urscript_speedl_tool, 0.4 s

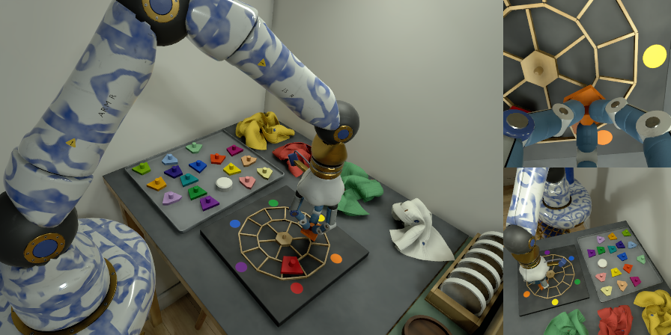R 162 538 490, 1 100 0, 100 -1 5, 7, tips 0 -11 146, 9 5 146, -11 6 146. Base. Camera 611, 4 62 78, 100 -6 0

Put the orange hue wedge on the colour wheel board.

speedl(in_tool([-0.072, 0.035, 0.019, 0.00, 0.01, -0.14]), a=5)
rq_move(255)
set_thumb([0.000, 0.000, 0.000])
set_index([0.000, 0.000, 0.000])
set_middle([0.000, 0.000, 0.000])
set_base([0.000, 0.000, 0.000])
